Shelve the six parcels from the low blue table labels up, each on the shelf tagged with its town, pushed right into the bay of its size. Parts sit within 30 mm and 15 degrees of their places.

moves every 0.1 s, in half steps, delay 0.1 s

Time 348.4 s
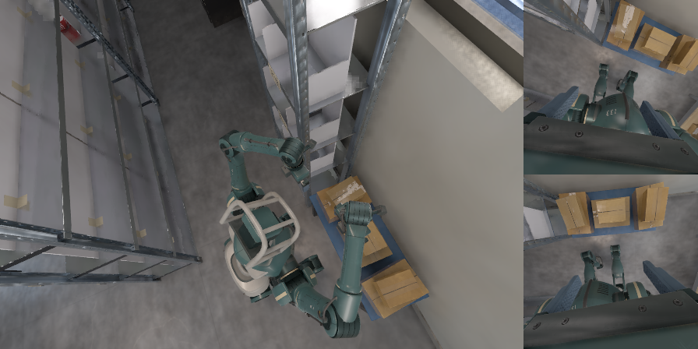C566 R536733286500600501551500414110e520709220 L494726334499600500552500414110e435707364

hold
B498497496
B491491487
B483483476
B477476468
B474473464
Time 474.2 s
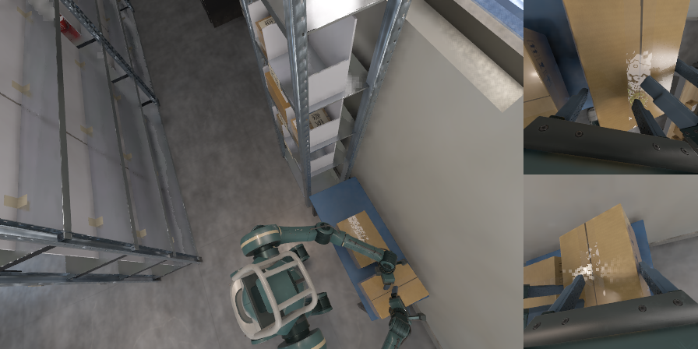C566 R607864226537581546543529414096e544823139 L588867245504593462507462408079e517815296

R472394522 L489390466491506495506
R470390521510494502506 L487386466
R471392518 L489388466
R472414520 L490406469
R477438522 L493432470
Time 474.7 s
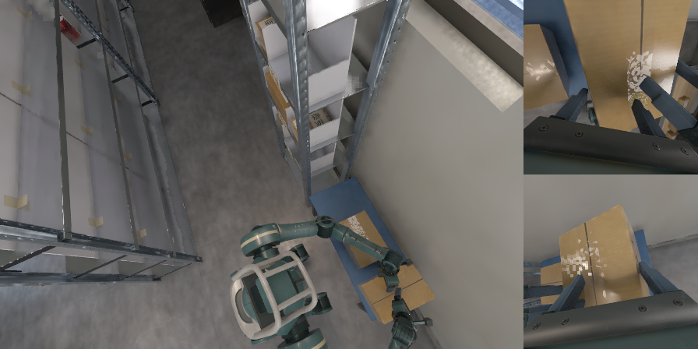C566 R603838224538581545542528414097e547815136 L585842243504593463507463407079e520806302

R480466524 L498460472
hold
hold
hold
R480494538511486504500 L493488479490496492500
R475494551511474504500 L485488487490484492500
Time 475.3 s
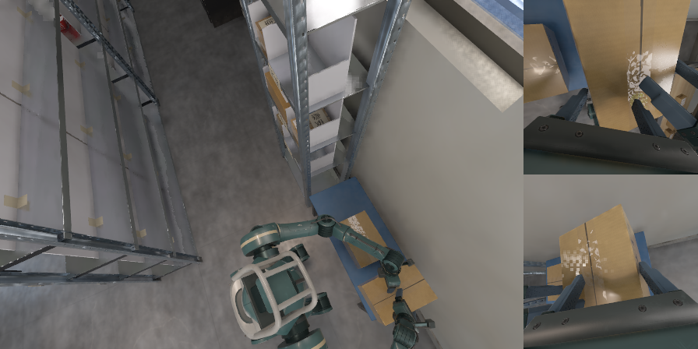C566 R602833224538581545543528414097e548812136 L584836243503593463507463407079e520803302

R468492568511460506500 L474490497490472493500
R462492579511450506500 L467490500490462493500e473530552
R456494586510446507500 L465490505490458492500
R453494588510444507500 L468490506491456491500
R448496588508442507500 L473490508491456491500
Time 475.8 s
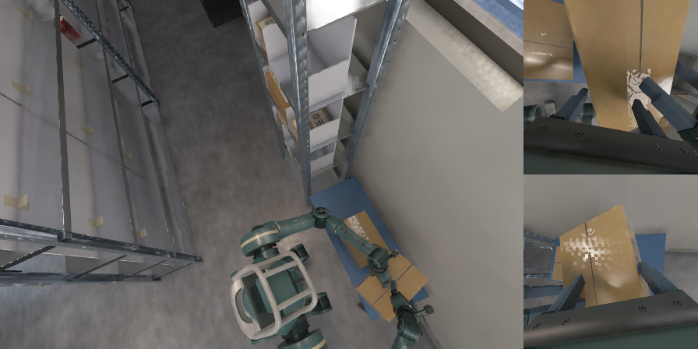C566 R599832235522581554567528431097e553814144 L576836248516593467536463414079e515810314

R445496585508442507500 L476490509493456490500
R440496585507444510500 L480490514492454488500
R439496583507444510500 L485490516494454487500
R437496584505442511500 L489488518494454487500
R434498581505442511500 L492488521496454486500
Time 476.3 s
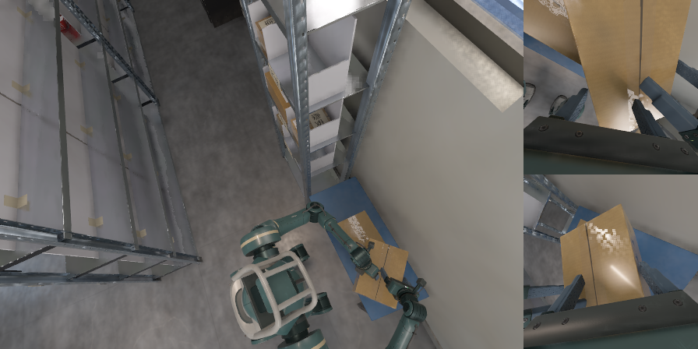C566 R592832253495581558591528468097e560815161 L566836254529593477570464439079e509815322

R432498578503444512500 L496490524498454486500
R431498574501444513500 L500490529498452486500
R430500572501442511500 L502492532499452487500
R431504565501446511500 L505496535500454487500e492494517
R438518551499454512500 L510508531502462486500e494484525
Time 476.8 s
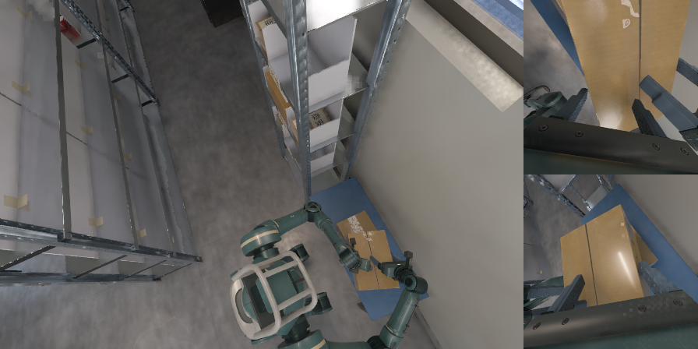C566 R583832271470582549595528512098e564812183 L559836261535593492590464476080e506819323

R446530536497464512500 L510520526503472488500e490496520
R466532522498478510500 L506522517502484490500e488508512
R485522516498490505500 L500512509501494493500
R503494512499498503500 L489486501503500497500
R511464510 L482462495
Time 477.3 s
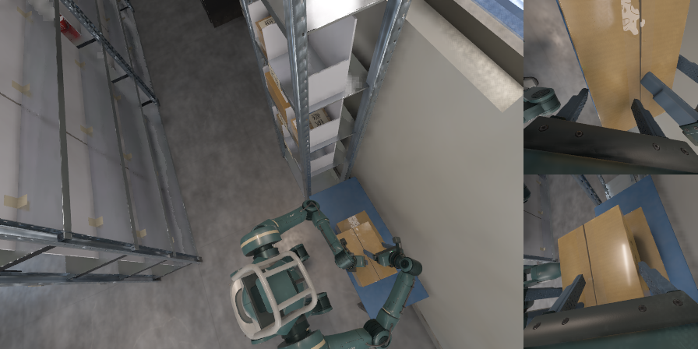C566 R578838281459581541590528534094e563812196 L556841264537593499593463497076e504820325

R514448507500500500500 L484448494500500500500e519464502
R508450503500502500500 L490452498e519450509
R505466502498508505500 L496472500495500503500e509464514
R506482504494514511500 L499494498489500505500e496488515
R509488509489528525500 L500506500481500511500
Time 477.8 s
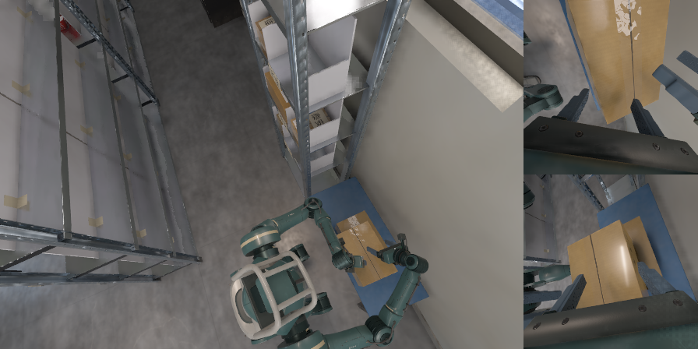C566 R580828282458581542590530532093e564806200 L553831263537593499593463497075e507812327

R512484512485540534497 L498508501474500516500
R514482511482548542500 L499510503467500520500
R516480510481550544500 L498508505463500519500
R519482509480550547500e502486508 L498502510463498519500
R519482507478550548500 L499498516465496520500
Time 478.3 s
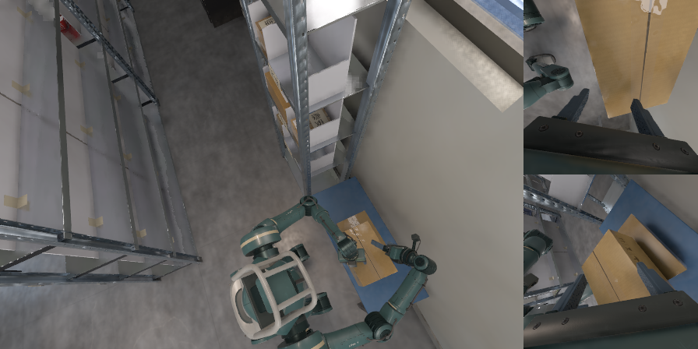C566 R584824285450572548580560493090e563803204 L553833263523594475597477505075e502817331

R521486502477548550500 L502496523465494520500
R519488498478546552497 L503492530465492520503
R516492492478544552500 L505490535467490520500
R516494488477542555500 L510488540467488520500
R518498483477540555500 L516486543467486520500
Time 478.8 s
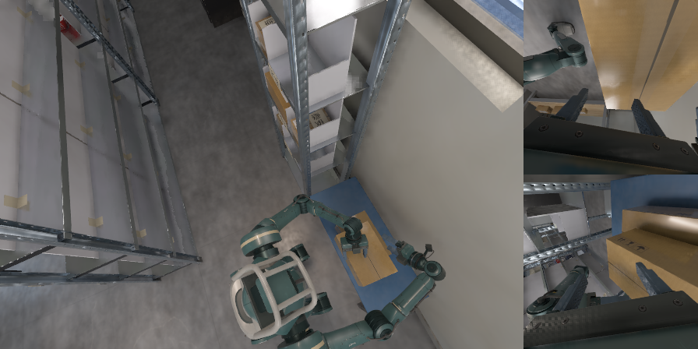C566 R588820285443557559533582452087e564802205 L553831270509584446599499515078e494823335

R517500479476538557500 L520486548468484521500
R516502477476536557500 L524486551470480521500
R515504475477534559497 L527486554469478519500
R516508473478532561500 L533488553469478519500
R513510472476530562500e498524468 L537490551469476519500
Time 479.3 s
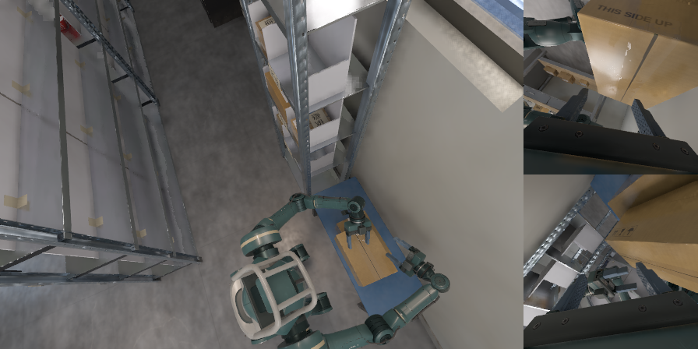C566 R593820279440540570470569435084e564807200 L559827283505565425593524528078e490825337

R513514472476528562500e497524466 L540490548470476521500
R513516472476528562500 L539492546470476521500
R513516476475526565500 L542496542469474519500
R512518479475524565497 L542500538469474519500
R512520483477524564500 L541504532469476519500
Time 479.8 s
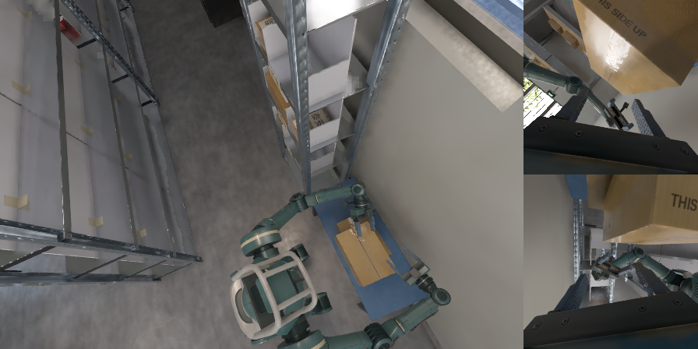C566 R596824272443521579424522439084e563814192 L569825296514543411579550536078e491825336

R512522483477524566500 L539506526469476519500
R512522488477522566500 L536512521468476521500
R513524494477520566500 L537516518468476521500
R513524499478520567500 L535520513468478521500
R513526500480520567500e487522482 L530524508469478523500
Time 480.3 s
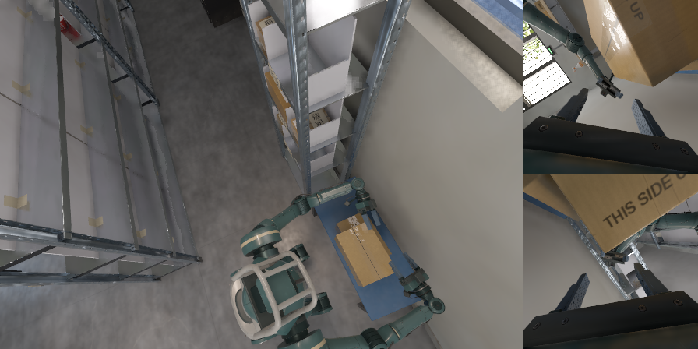C566 R600829269452507588418460459081e559822186 L580828303529519406558574533078e493827333

R514528502480520567500 L528530504467478524500
R513528505482520566500 L528536503467478524500
R514526507486520564500 L525540502470480525500
R511524506487516557500 L521538502475482523500
R509518505491512542500 L515530500482486517500
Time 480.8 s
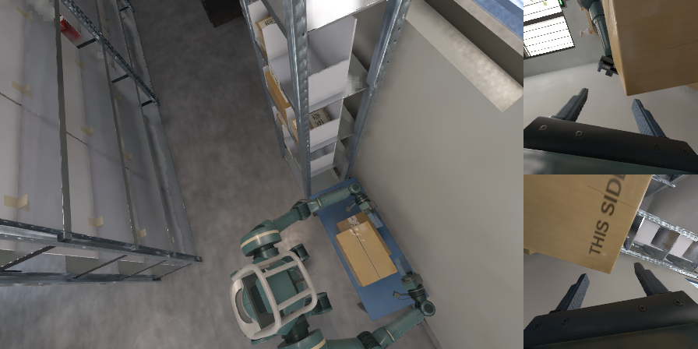C566 R603837270469498595453414483081e555829182 L587836305545500411534592517078e493832327

R506512504495508527500 L511520499487490510500
R503504501498504514500 L504510500
hold
L500500500
hold
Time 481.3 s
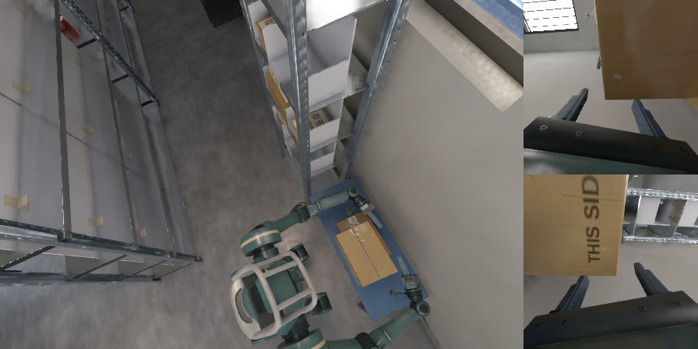C566 R605839270476496597473404489081e553831180 L590841305552495415525596510078e492835325

R500504500 L500502500501500502500
R500516504496500506500 L501516497497500508500
R499534507493500514500 L502534495493500514500
R493556510490500522500 L502556490491500524500
R488568512487500530500 L500566485489500529500
R480560514488500527500 L495558476488500526500
